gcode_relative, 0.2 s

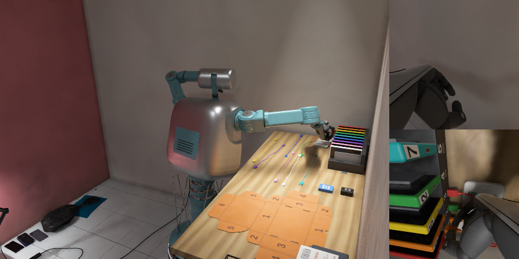R 706 -464 82, 88 -46 -11, -4 16 -99, 2, tips 18 33 107, 19 57 108, 6 44 65. L 505 271 283, 58 -21 -79, -34 -94 0, 5, tips 18 -32 106, 18 -62 108, 6 -43 74. Base. Camera -1180 -1152 804, 66 67 -34, 70 -71 -5

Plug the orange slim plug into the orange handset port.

T1 G91 G1 X0.1 Y-2.0 Z-0.4 A0.0 B0.0 C0.0 S0.0
T2 G91 G1 X0.0 Y0.0 Z0.0 A0.0 B0.0 C0.0 S5.7
